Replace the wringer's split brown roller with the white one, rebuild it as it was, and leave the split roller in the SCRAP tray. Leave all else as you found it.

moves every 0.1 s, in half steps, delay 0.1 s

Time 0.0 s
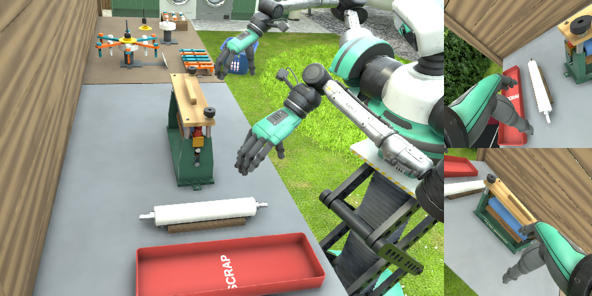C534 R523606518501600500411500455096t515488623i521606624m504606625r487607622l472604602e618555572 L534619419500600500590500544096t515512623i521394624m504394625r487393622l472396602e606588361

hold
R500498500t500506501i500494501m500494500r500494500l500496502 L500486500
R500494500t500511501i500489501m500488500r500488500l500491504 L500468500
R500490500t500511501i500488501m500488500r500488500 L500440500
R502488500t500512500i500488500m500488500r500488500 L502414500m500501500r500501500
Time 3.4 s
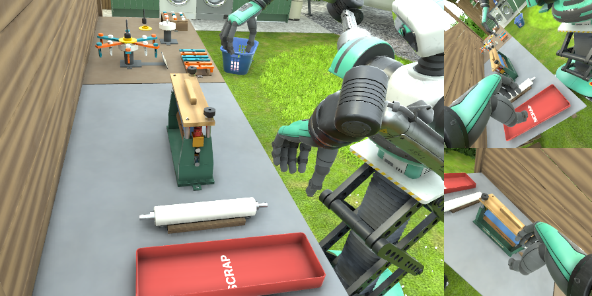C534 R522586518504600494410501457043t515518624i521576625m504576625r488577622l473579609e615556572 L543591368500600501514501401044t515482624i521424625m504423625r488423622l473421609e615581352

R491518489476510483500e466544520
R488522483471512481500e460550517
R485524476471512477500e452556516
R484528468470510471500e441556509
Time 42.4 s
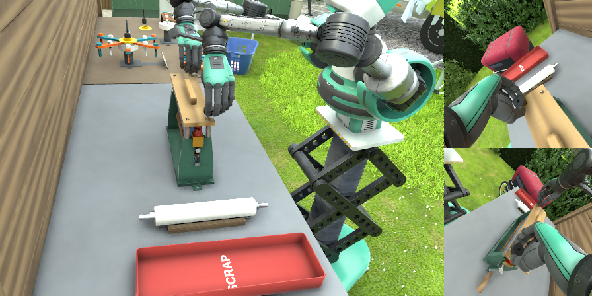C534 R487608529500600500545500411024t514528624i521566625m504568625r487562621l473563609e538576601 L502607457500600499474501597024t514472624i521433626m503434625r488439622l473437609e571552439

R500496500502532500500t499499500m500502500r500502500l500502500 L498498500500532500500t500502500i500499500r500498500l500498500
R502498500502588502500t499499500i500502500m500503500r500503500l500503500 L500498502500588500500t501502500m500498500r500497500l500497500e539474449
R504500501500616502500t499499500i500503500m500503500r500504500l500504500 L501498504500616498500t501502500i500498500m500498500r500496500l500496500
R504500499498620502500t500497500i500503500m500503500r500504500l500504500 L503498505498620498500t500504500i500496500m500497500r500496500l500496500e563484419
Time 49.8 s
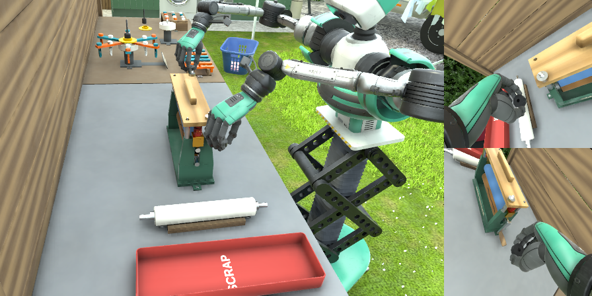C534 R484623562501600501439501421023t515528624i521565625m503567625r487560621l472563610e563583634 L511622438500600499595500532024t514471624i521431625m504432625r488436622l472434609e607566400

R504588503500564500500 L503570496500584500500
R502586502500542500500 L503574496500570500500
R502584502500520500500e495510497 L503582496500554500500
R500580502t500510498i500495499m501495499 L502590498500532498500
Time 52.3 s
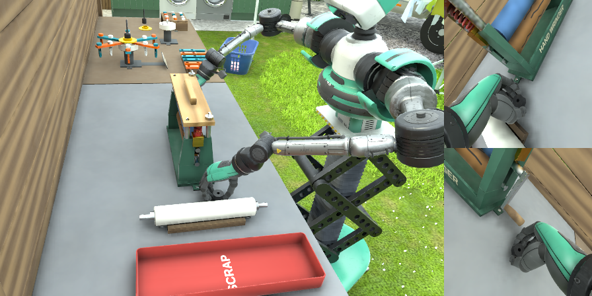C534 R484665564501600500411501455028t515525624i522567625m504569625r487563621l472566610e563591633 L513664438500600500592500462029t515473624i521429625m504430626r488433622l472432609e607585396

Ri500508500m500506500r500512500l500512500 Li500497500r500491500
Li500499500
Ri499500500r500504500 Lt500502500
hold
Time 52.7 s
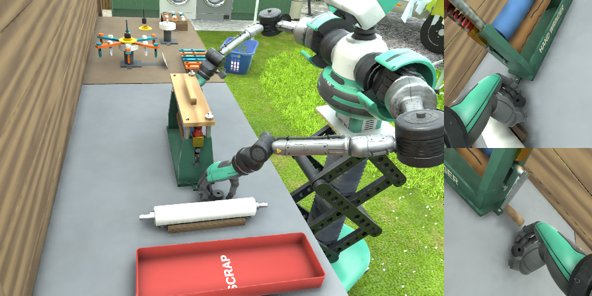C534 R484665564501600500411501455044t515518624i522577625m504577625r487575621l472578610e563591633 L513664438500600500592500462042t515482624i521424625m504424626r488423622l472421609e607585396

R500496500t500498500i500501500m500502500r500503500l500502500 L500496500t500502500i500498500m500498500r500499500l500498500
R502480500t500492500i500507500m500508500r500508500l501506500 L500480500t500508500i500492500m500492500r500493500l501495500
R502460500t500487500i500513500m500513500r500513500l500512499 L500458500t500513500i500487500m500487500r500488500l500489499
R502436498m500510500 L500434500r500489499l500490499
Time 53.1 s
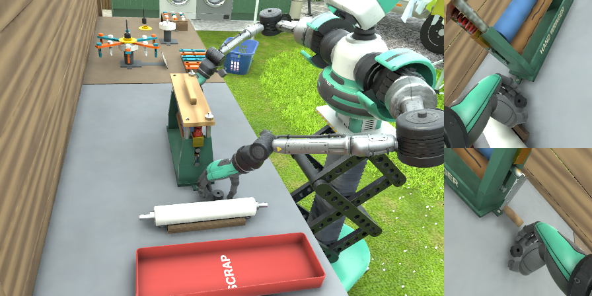C534 R484662564501600500411501455052t515513624i521580625m504581625r487581621l472583610e563590634 L513661438500600500592500462051t515486624i521420625m504420626r487419622l472418609e607584396

R500422498l500506499 L502422500
R500428500 L502430500502500500500
R500448500 L500448500r500499500e506484499
R500474500500500500500 L500472500
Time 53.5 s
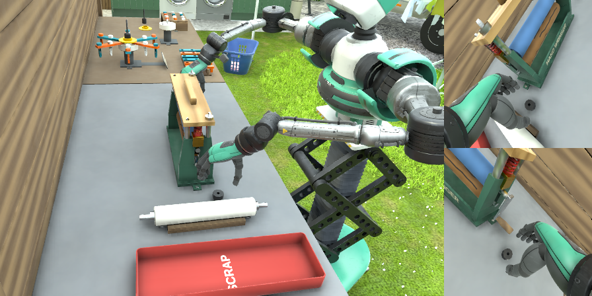C534 R485648563501600500411501455070t515504624i521589625m504589625r487590621l472591608e565588635 L513647438500600501592500462069t515495624i521411625m504411626r487410621l472409608e611582395

hold
R500498500
hold
hold
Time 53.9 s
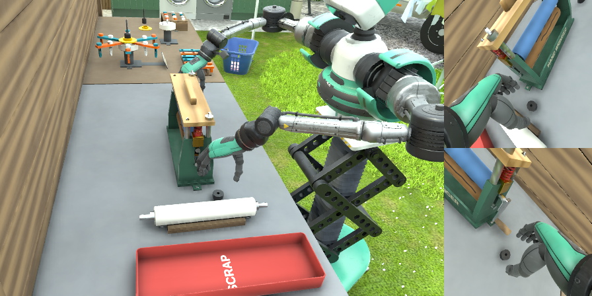C534 R484646563500600500411501455070t515504624i521589625m504589625r487590621l472591608e565588635 L513645438500600501592500462069t515496624i521411625m504411626r487410621l472409608e612580395

hold
hold
L498500500
hold
L500500500
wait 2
Lt500501500i499499500m500501500
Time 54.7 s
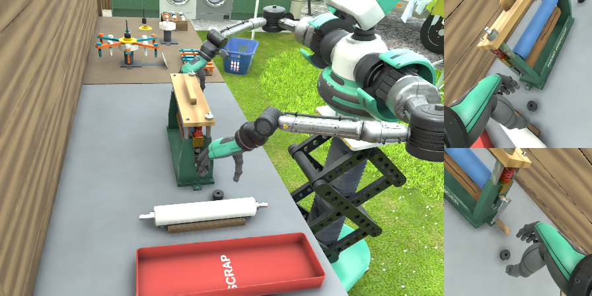C534 R484646563500600500411501455070t515504624i521589625m504589625r487590621l472591608e565587635 L513645438500600501592500462069t515496624i521411625m504411626r487410621l472409608e611580395

Lt500504501i498495501m500513497r500507499l500501500
Lt500510500i496489500m501535480r501531490l503519502
Lt500514499i495486498m502541462r502548466l506544491
Lt501512498i496489497m502531458r502540450l507551466
Li498494498r502519456l504532453
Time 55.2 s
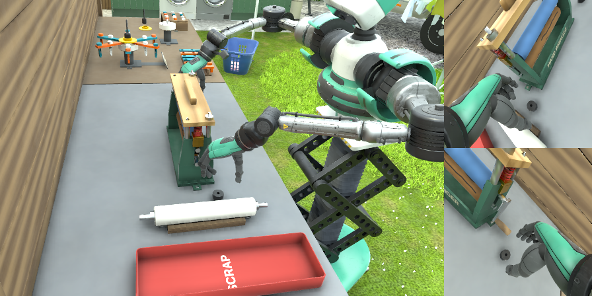C534 R484646563500600500411501455070t515504624i521589625m504589625r487590621l472591608e565587635 L513645438500600501592500462067t515505624i518401625m505444607r488440611l475429610e611580395

Lm501504488r501503476l501510463
Lm500501494l499498483
Lt500501500m500500495l501500496
Ll501500498
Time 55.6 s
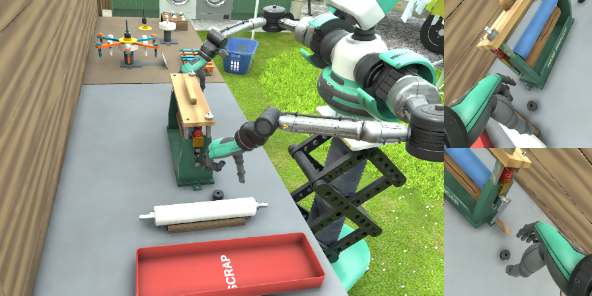C534 R484646563500600500411501455070t515504624i521589625m504589625r487590621l472591608e565587635 L513645438500600501592500462071t515512623i516394623m506457578r490460567l478462563e611580395

Rt501499500i500502500m500497499 Ll501500498
Rt500494501i498507501m500480492r500487498l501496501 Ll500499497
Rt500489500i496512500m501462475r501464485l503473501 Ll500500499
Rt500486499i495513498m502461459r502452461l507451483 Ll500500499
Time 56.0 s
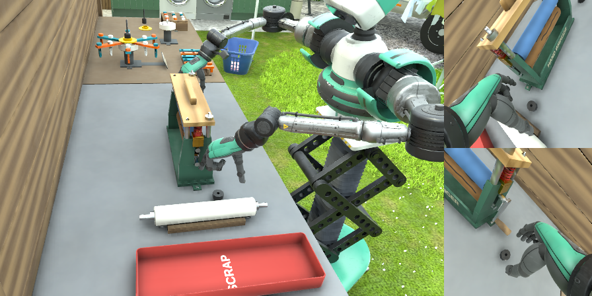C534 R484646563500600500411501455070t515503624i521592626m504583624r487588621l472591609e565587635 L513645438500600501592500462072t515513623i516394623m506457575r490460566l479461561e611580395

Rt500489498m503475459r502466453l506453459
Ri498504498r501485464l503476453
Rl501495469
Rm500500496r501499496l500501489
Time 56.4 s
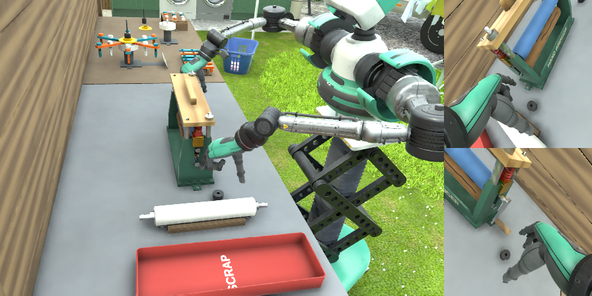C534 R484646563500600500411501455070t515488623i516602625m506544578r489541574l479537574e565587635 L513645438500600501592500462072t515513623i516394623m506457575r490460566l479461560e611580395

Rm500500498r501500498l501500498
Rr501500498l500500498
Rt501501500i499500500r500500496l500501497 Lt500495501i500504501
R500484500500496500500t500506501i499494500e500490500 L500488500t500489501i500514502
R498464498500490502500t500512501i500489500 L498474500500504500500t500485501i500519496
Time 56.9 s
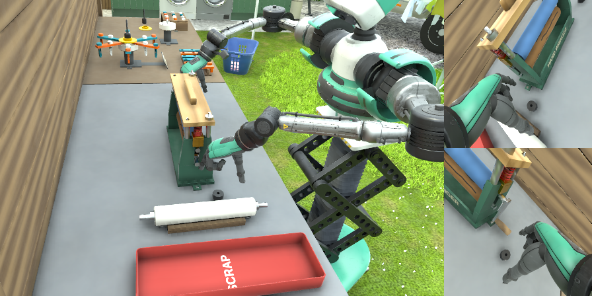C534 R484646563500600500411501455070t515488623i515601625m506544574r490540568l479539561e565587635 L513645438500600501592500462071t515512623i516395623m506457575r490460566l479461560e611580395

R497434495498484502500t500514500i500489498 L498450502500508502500t500487497i500516493
R499410494498478502500t500513496i500490491 L498430502500510502500t500488491i500512485
R497394493498472502500t500512489i501488483 L498416502502512502500t501487483i501511487
R498388491500470502500t501513484i501489485 L496410501502512500500t500490486i501510491
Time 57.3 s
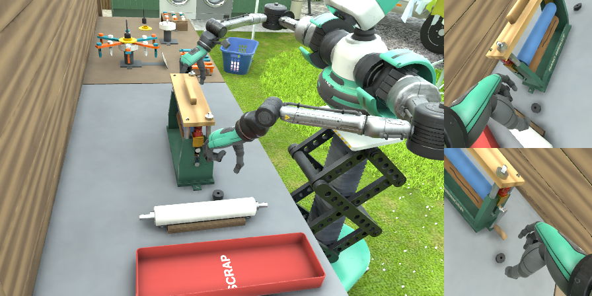C534 R484634562500600499416499446048t515503623i515587623m506544574r490540566l479539560e566585636 L512636438499600500591501458042t516494621i516417617m506457575r490460566l479461560e612579395

R498392477498468502500t501510486i502490490 L493406503502514500500t500489490i501509496e493476507
R498402459498466502500t501512492i501492497e470468476 L492406509502516502500t500491496i500503499e486472509
R499430433498464502500t500504497i500497499 L485416525502516502500t500497499i500503500e477474512
R502460409498466502500t500504499i500497500 L476432546502518502500t500497500e462470519
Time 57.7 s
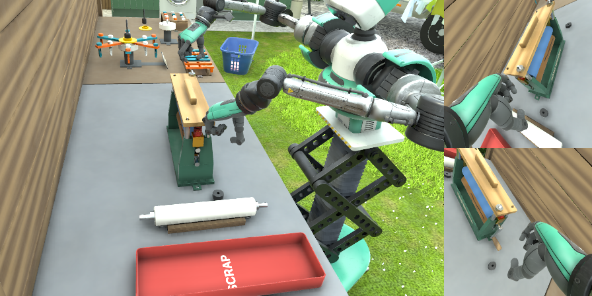C534 R484612558499600498430497428027t516517607i517574608m506544574r490540566l479539560e562580633 L511617439498600502586503449023t516480607i517428608m506457575r490460566l479461560e611575396

R505490395498468502500t500503499 L469458561502518502500
R505502395498472502500 L466482567502514502500t501500500
R505506413500478502500t500499500 L472500558502510502500t501499499i501503499m500500499r500500499l500499499
R504506438500484502500t500501500i500496499m500500499r500501499l500500499 L481504543502508502500i500501500l500499500
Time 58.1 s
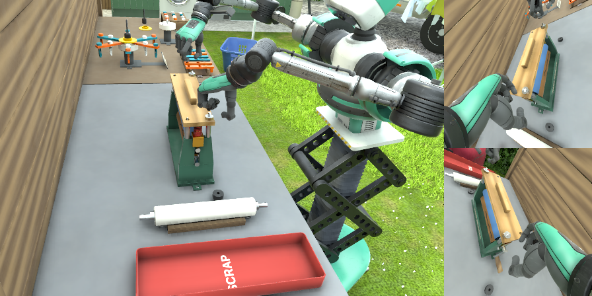C534 R485607538498600496449496414020t516522606i517571608m506544574r490540566l479539560e552576623 L505608450497600503579504439020t516478607i517429608m506457575r490460566l479461560e602570400

R503502464498490502500t500499500i500499500m500500499l501500500 L489502522t500498500i500499500
Rt500503499i500497499r500500499l500500499 L496500511i500498500
Rt501501500i500502500m500500501r500500501l500500501 Li500499500m500500501r500500501
Rm500500501
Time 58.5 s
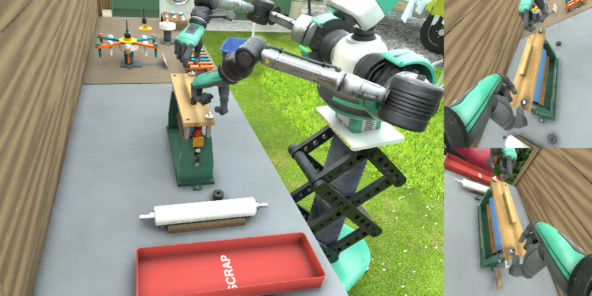C534 R485608528498600495456495410019t516523606i517569607m506544574r490541566l479539559e548576618 L502608456496600504577506436019t517477606i517429608m506457574r490460566l478460560e598569402

Ri500502501
hold
hold
R502508500r500500499 L500508500
R502520498 L500520500
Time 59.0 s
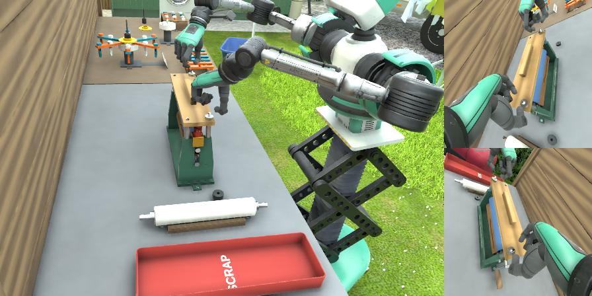C534 R485608529498600495456495410019t517524606i517571608m506544574r490540567l479539560e548576618 L502608456496600504577506436018t517476607i517429608m506457575r490460566l478460560e598569402

R502528498e503504505 L500528500498500500500
R500528498e503504505 L500528500
R500524500500500502500e503504505 L500526500
R502524502 L502526498
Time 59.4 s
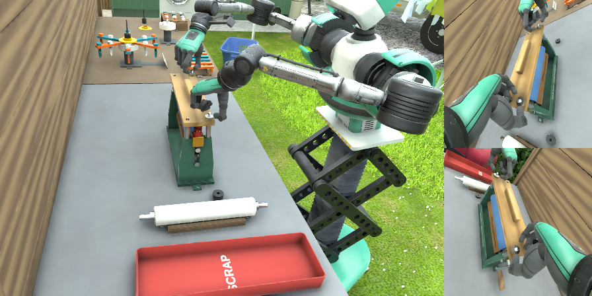C534 R486614528498600495456495410019t517524606i517570608m506544574r490540566l479539560e548577618 L502614456496600503577505436018t517476607i517429608m506457575r490460566l478460560e597571402

R502514502 L500516500
R502508500
hold
Rt500500501i500499500 L500504500t501500501i500501500
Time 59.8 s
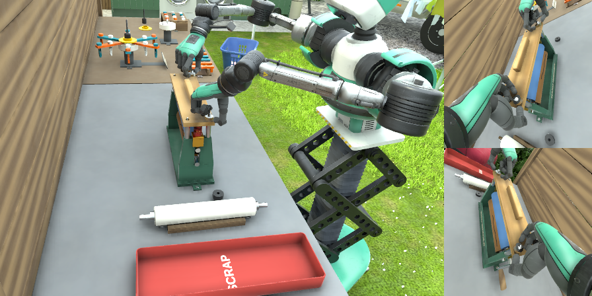C534 R486616529497600495456494410018t517524605i517570608m506544574r490540566l479539560e549578619 L502616456496600503577505436018t516476606i517429608m506457575r490460566l478460560e597572402

Rt500504501i500495500 Lt501496501i500505500
hold
Rt501504501i501495500 Li501505500
Ri501495500 Lt501497500i501505500
Ri501495500 Lt501497500i500503500
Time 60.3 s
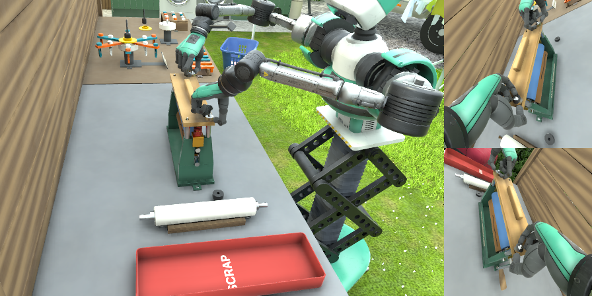C534 R486616529497600495456494410013t517527606i518565608m506544574r490540566l479539560e549578619 L502616456496600503577505436013t517474606i518434608m506457575r490460566l478460560e598572402

Rt501502501i500499500 Li500499500
Rt501503500 Lt500497501
Rt500504500 Lt500497501i500499500
Rt500504500 Lt500496501
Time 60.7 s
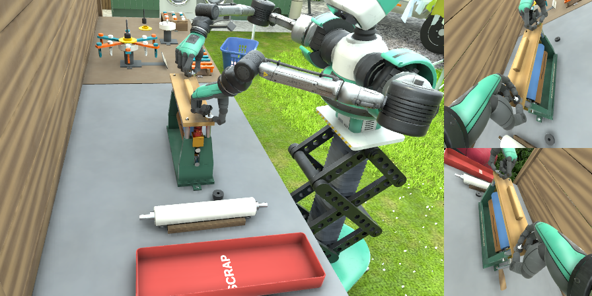C534 R486616529497600495456494410010t517529606i518564608m506544574r490540566l479539560e549578619 L502616456496600503577505436011t517471606i518434608m506457575r490460566l478460560e598572402

Rt500504501
Rt501500500i500498499l500500499 Lt501497500
Rt501502499i501495498m500500497r500500498l500500497 Lt501502500i500501499
Rr500500497l501500497 Lt500500499i500504498m500500498r500500498l501500499
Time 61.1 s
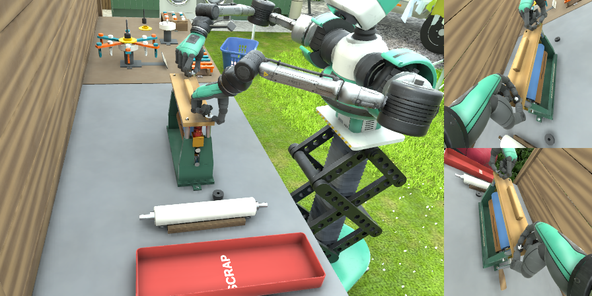C534 R486616529497600495456494410008t517531606i518564608m506544574r490540566l478539560e549578619 L502616456496600503577505436008t517468606i518434608m506457575r490460566l478460560e598572402

Rm500500497r500500497 Lt500499499m500500497r500500497l501500497
R498496500t500503500m500500497r500500497l501501497 L500496500m500500497
R498486500m500500497r500500497 L500486500t500497500i500503499m500500497r500500497
R500474498i500495498m500500497 L500474500m500500497r500500497l500500498
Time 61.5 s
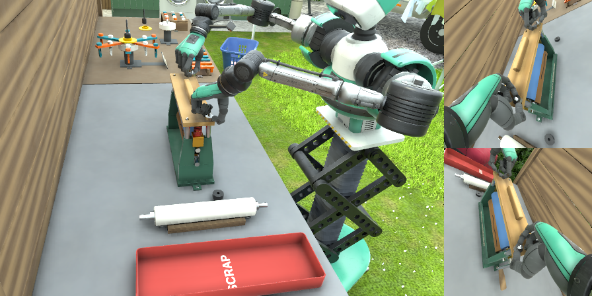C534 R486616529497600495456495410008t518531606i518563608m506544570r490540562l479540556e549578619 L502616456496600503577505436008t517469605i518436607m506457572r490460564l479460557e598572402

R502470500m500500497r500500497l500500498 L500470502m500500497l500500498
R502470500 L502468502m500500497r500500497l500500498
R500472502t500504498m500500497r500501498l500500498 L502470500m500500497r500500497l500499498e499488504
R509478518500502500500 L517478487500498500500t500497499m500500497l500499498e520490494
